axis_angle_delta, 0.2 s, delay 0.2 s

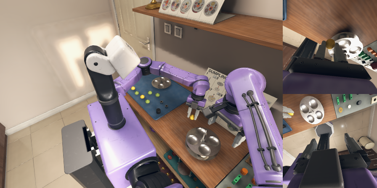R 369 -209 397, 0 0 -100, 0 -100 0, 94. L 476 35 164, -21 -12 -97, 54 -84 -1, 29. Base. Camera 22 -379 863, 27 71 -66, 90 -43 -10

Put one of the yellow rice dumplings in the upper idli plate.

right position: 0.0 0.0 0.0; rotation: 0.98 0.19 0.05 0.1
left position: 0.7 -8.0 -1.8; rotation: -0.24 -0.04 0.97 2.1; gripper: 2.8
base: 0.0 0.0 0.0
